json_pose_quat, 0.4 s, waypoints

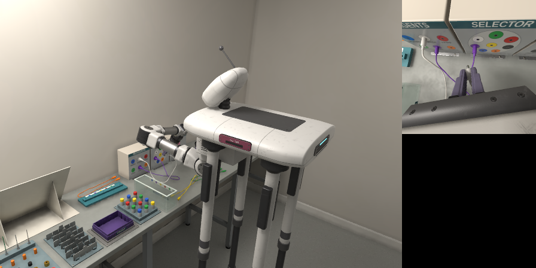R 754 -238 151, 52 15 -84, 27 -96 -1, 12. Base. Camera -475 1049 966, 55 -76 -35, -80 -60 6
{"arm": {"position": [0.754, -0.238, 0.151], "rotation": [0.043, -0.950, -0.129, -0.280], "gripper": 0.012}, "base": [0.000, 0.000, 0.000]}

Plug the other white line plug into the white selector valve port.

{"arm": {"position": [0.799, -0.249, 0.136], "rotation": [0.003, -0.941, 0.005, -0.339], "gripper": 0.000}}
